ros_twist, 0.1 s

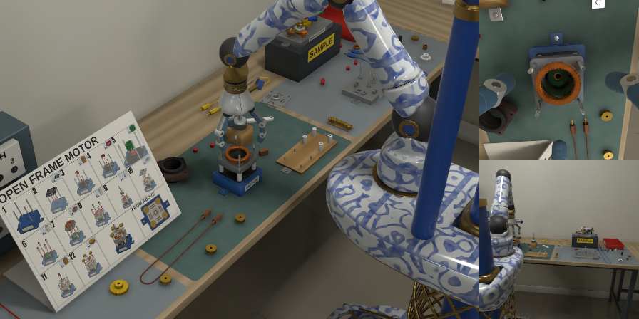R 495 104 158, -1 -4 -100, -83 56 -2, 98, tips 0 -57 146, 50 29 147, -49 28 146. Base. Camera -449 1295 1257, 49 -62 -61, -79 -62 0

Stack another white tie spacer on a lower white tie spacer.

twist: {linear: {x: -0.006, y: -0.017, z: 0.003}, angular: {x: 0.00, y: -0.01, z: -0.10}}
gripper: {position: 0.094}
thumb: {thumb_x: 0.000, thumb_y: 0.027, thumb_z: 0.002}
index: {index_x: -0.014, index_y: -0.008, index_z: 0.000}
middle: {middle_x: 0.033, middle_y: -0.023, middle_z: 0.000}
cmd_vel: {linear: {x: 0.000, y: 0.000}, angular: {z: 0.00}}
